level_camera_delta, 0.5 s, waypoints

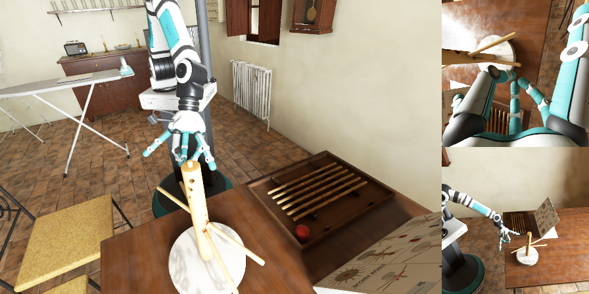R -133 369 495, -16 88 -45, 38 48 79, 9, tips 0 -12 144, 111 -36 131, 8 10 144, -8 10 144, -110 -36 131. Base. Camera 589, -4 55 84, 100 7 0

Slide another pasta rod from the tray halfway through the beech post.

R672567558498436504508t500495503i502499499m502503503r498503503l497500498 B500500500
